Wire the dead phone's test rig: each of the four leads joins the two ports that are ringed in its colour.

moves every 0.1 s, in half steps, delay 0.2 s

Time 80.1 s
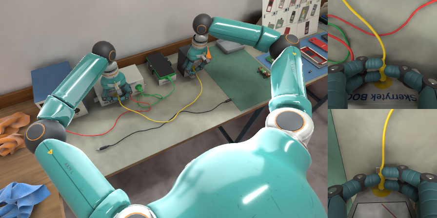C555 R539664413501600498411500455002t500489629i512507630m488509630e608613392 L455662374501600498408500460002t500511628i512493629m488491630e427617308

L493500516
hold
R492500517 Lt500482487i500515491m500516491
hold
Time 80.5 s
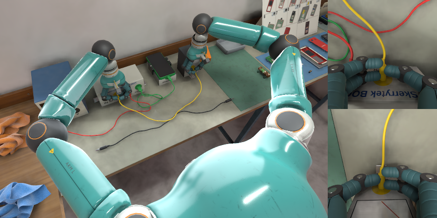C555 R538664414501600499411500454002t500489629i512507630m488508631e608613392 L454662375501600498408500460002t500511629i512493630m488491630e427617308

hold
R492500520 L492500517
R491500521 L491500519
hold
L491502519
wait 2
R496500510 L496500507
R501500499 L500500497
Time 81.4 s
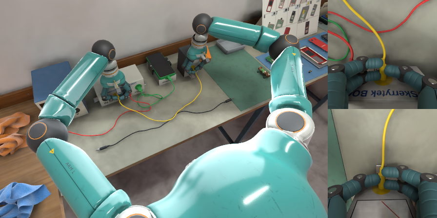C555 R538664414501600499411500454002t500489629i512507630m488508631e607613392 L454662375501600498408500460002t500511629i512493630m488491631e428617309

R501500496 L501500496
hold
hold
hold
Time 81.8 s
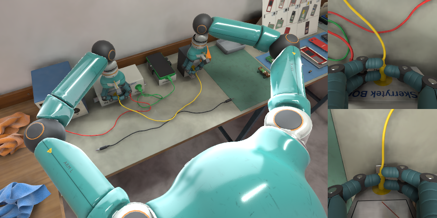C555 R538664414501600499411500455002t500489629i512507630m488509631e609613392 L455662374501600498408500460002t500511629i512493630m488491631e426617308

hold
R501498499t500516488i500487492m500485491 Lt500483488i500514492m500515491
Rt500507495i500497497m500495496 Lt500491494i500505496m500506495
Rt500496499i500508500m500506499 Lt500502500i500495500m500497499
R501496499t500491501i500512501m500510500 L500498497t500506501i500491501m500493500
R501492499t500490501i500513501m500510500 Lt500506501i500491501m500494500
R500486500t500493501i500507501 Lt500505500m500495500
